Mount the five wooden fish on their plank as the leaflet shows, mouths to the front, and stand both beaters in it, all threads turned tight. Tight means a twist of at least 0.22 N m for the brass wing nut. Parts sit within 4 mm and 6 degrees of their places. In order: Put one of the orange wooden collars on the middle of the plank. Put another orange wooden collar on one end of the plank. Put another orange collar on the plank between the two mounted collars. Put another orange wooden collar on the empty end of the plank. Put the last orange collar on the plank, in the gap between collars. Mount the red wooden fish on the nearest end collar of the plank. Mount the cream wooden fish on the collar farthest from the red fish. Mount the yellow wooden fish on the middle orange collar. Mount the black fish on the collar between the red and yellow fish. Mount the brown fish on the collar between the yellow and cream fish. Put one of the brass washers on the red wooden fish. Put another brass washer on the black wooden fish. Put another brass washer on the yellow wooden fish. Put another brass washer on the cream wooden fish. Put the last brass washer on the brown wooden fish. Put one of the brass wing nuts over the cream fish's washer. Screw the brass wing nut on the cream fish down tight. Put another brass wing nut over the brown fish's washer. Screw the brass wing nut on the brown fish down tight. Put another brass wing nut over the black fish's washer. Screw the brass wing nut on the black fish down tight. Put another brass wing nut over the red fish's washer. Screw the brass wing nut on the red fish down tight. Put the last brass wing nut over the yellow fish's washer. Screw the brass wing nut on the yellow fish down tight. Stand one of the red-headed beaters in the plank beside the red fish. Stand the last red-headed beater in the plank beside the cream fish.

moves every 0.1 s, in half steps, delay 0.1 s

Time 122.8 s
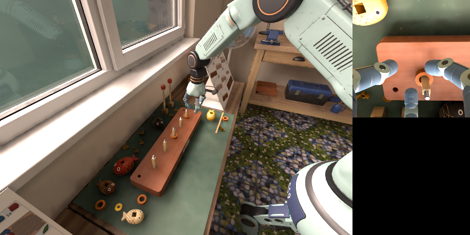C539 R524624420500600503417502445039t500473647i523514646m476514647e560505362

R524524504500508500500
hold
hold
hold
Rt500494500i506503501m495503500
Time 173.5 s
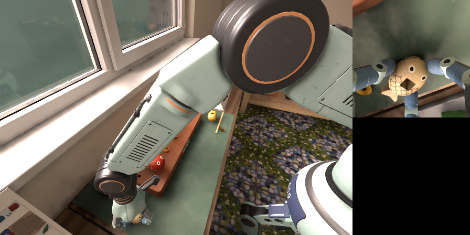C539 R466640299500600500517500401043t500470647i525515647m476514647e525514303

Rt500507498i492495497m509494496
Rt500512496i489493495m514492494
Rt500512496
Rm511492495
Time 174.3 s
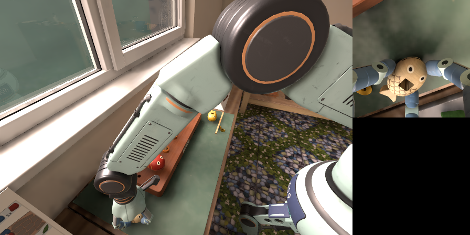C539 R466640299500600500517500401039t500470646i523514646m478514646e525514303

R504472501
R509442504500502500500
R522420517500504500500
R536410536501506498500i491492496m510491495
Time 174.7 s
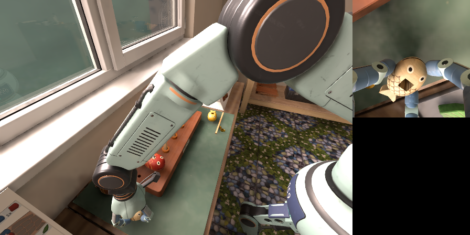C539 R467632300500600500516500401039t500470646i523514646m478514646e530505304

R548418558501508498500
R555436577499510497500
R558452590499508497500
R555464598501508498500
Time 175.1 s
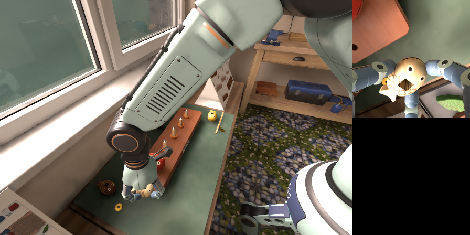C539 R478616314500600500510500400039t500470646i523513646m478513646e541491312

R555474603501508498500m510490495
R552482603501508498500
R550486607501508498500
R548488610501508498500
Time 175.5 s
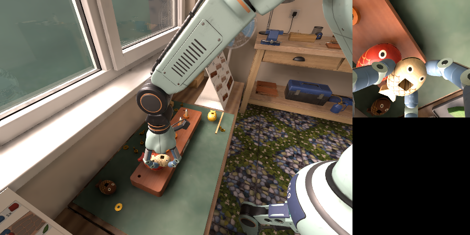C539 R490611337500600500504500400039t500470646i523513646m478513646e549486322

R544492608501508498500
R543496609501508498500i492492496m509490495
R542500611501510498500
R539502612501508498500
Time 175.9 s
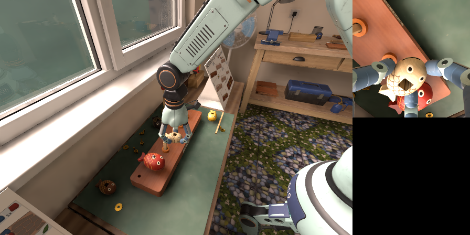C539 R500609361501600500498500400039t500470646i523513646m478513646e554486332

R536502612501508498500
R535504611501508498500
R533506615503508499500
R529508617503508499500
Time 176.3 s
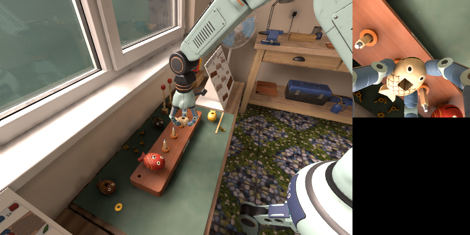C539 R508610386501600499491500400039t500470646i523513646m478513646e556491344

R523510615503508499500
R515514608503508499500
R506516590501506498500i493492497
R496518564501504498500
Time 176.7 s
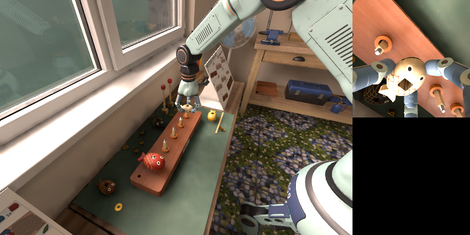C539 R513612410502600500486500401039t500470646i523513646m478513646e556501356

R495512533
R497504508502502501500
Rm508490496
hold
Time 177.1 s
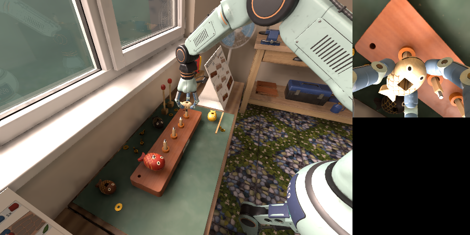C539 R512614416502600500484501401039t500469646i524512646m478513646e556505359

R500500500503500499500
R498504499507500497500
R498508499508500495500
R498514499507500497500
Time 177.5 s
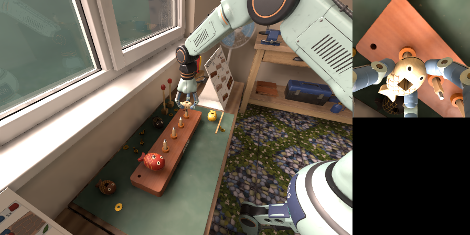C539 R512615416504600503484504401039t500469646i524512646m478512646e555504358

R500520500
R500520500
R500518500
R500512500
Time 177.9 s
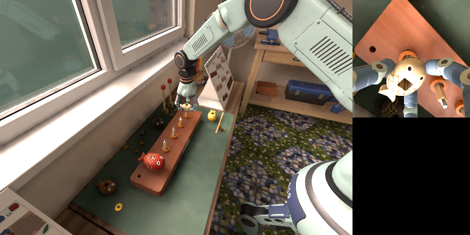C539 R512619416505600505484506402039t500469646i524512646m478512646e554506358

R500506500
hold
Rt500512496i494493497m507490496
R500502500
hold
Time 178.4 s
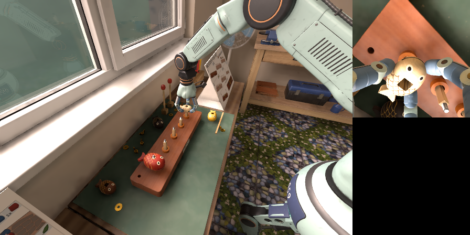C539 R512620416504600505484506402039t500469646i524512646m477512646e554507359

hold
R500494500
R500488500
R500490500
hold
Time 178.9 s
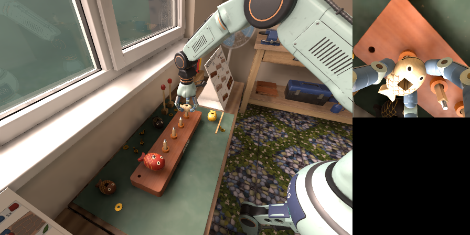C539 R512618416504600505484506402039t500469646i524512646m477512646e554506358

hold
Ri495492498
R502502501
R502506501
R500506500
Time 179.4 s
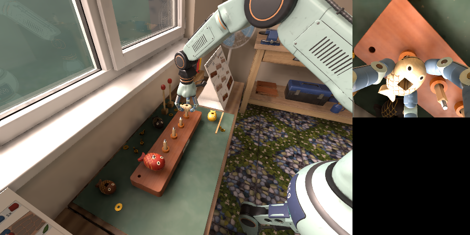C539 R512619417504600505484506402040t500469646i524512646m477512646e554506358

R500506500
R500506500
hold
R500504500
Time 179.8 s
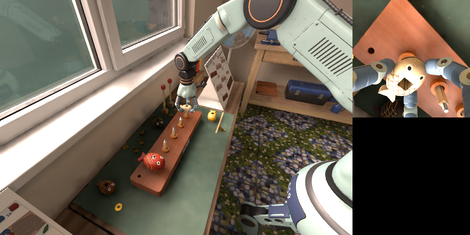C539 R512620417504600506484506402040t500469646i524512646m478512646e554506359

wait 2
R500504500
hold
R500502500
R500500500
R498500499
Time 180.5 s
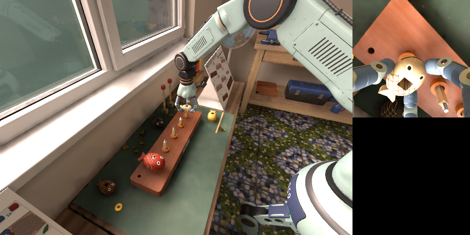C539 R512620417504600505484506402039t500469646i524512646m478512646e554506358

R499498502
R501498503
R503500502
R502502501
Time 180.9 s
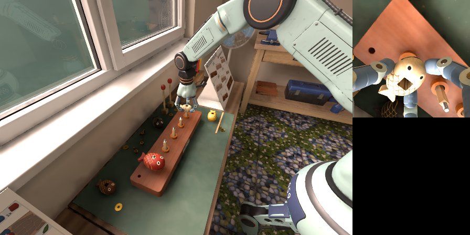C539 R512619417504600505484506402040t500469646i524512646m478512646e554506359

R500502500
R500504500
hold
hold
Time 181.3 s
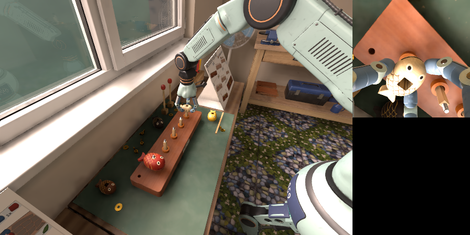C539 R512620417504600505484506402039t500469646i524512646m478512646e554506359

R498502499
R501500498
Rt500513495i494492496m506491497
R502498497
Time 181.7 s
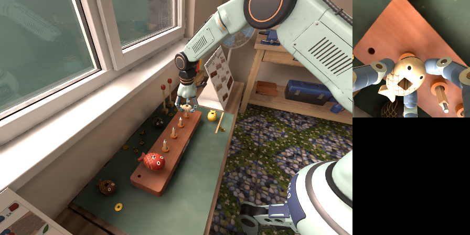C539 R512620417504600506484506402040t500469646i524512646m478512646e554506358

R499496494
R497500498
hold
R502504501
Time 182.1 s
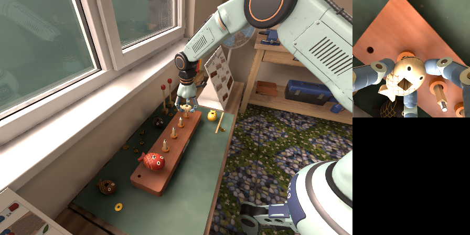C539 R512619416504600505484506402040t500469646i524512646m477512646e554506358

hold
R500504500
R500504500
R502504501
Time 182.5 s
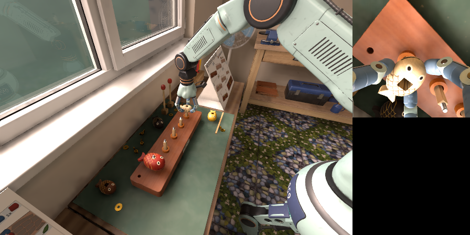C539 R512620416504600506484506402039t500469646i524512646m478512646e554506358

R500502500498500499500
R500502500
R500504500
hold
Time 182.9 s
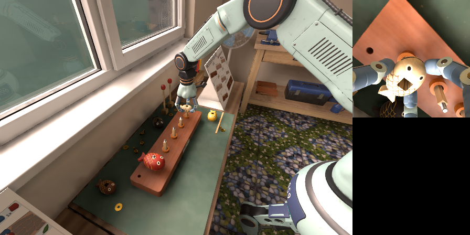C539 R512620416505600505484506401040t500469646i524512646m477512646e554506359

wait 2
R498500499
hold
R499502502
R499504502
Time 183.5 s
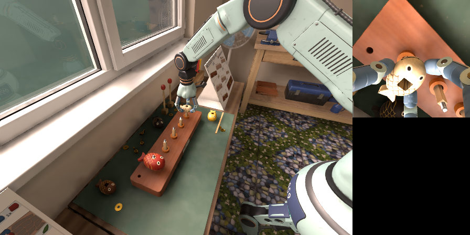C539 R512620416505600505484506401040t500469646i524512646m477512646e554507358

hold
R500506500
R497504501
R498500503
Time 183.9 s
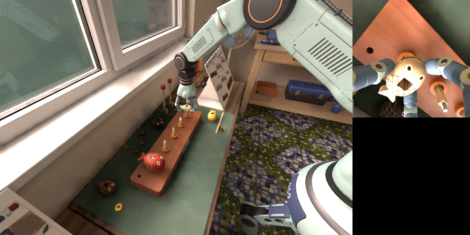C539 R512620416505600505484506401040t500469646i524512646m478512646e553507359

hold
R502502501
Ri494493498
R500504500
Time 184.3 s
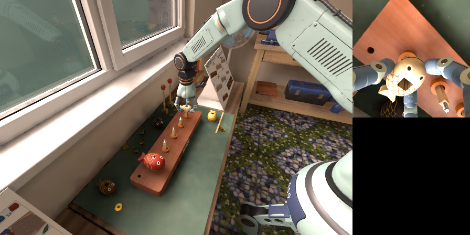C539 R512620416505600505484506401040t500469646i524512645m477512646e553507359

hold
R500506500
hold
hold
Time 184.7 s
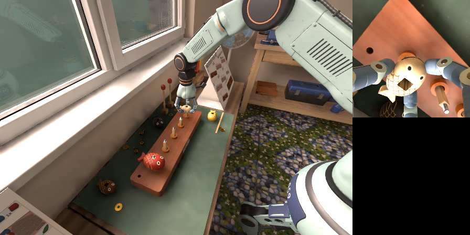C539 R512621416505600505484505401040t500469646i524512646m477512646e553507359

R500502500
hold
R500504500
hold
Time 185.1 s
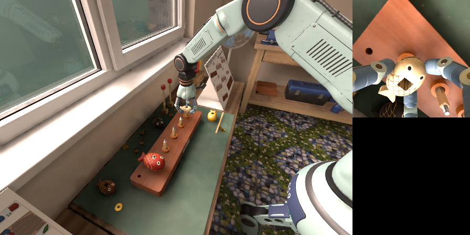C539 R512621416505600505484505401040t500469646i524512646m477512646e553508359

R500504500
hold
R500502500
R500502500
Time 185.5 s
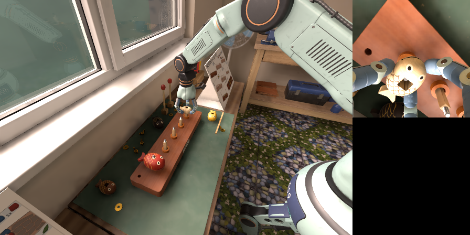C539 R512622416505600505484506401040t500469646i524512646m477512646e553508359

R500504500
hold
R500502500
R500504500
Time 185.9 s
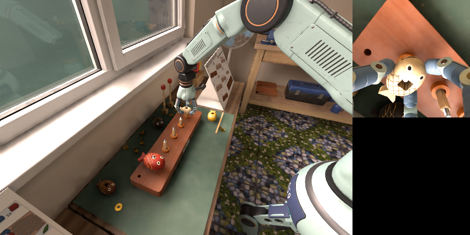C539 R512623416505600505484506401040t500469646i524512646m477512646e553508359

hold
R499502502
R500502500
R502504501
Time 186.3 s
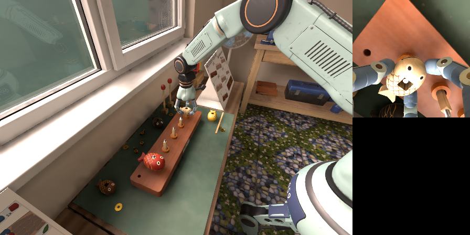C539 R512623416505600505484505401040t500469646i524512646m477512646e553509359

R502504501
R500504500
R500504500
R500504500
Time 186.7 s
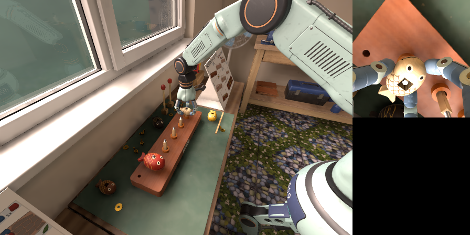C539 R512624416505600505484505401040t500469646i524512646m477512646e553509360

hold
R500504500
hold
R500502500
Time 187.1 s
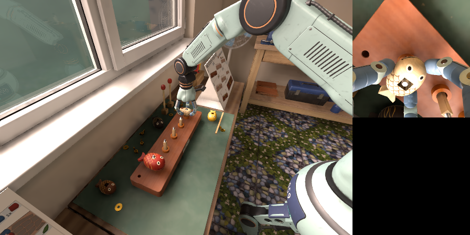C539 R512625416505600505484505401040t500469646i524512646m477512646e552510360

R500504500
hold
R500504500
hold
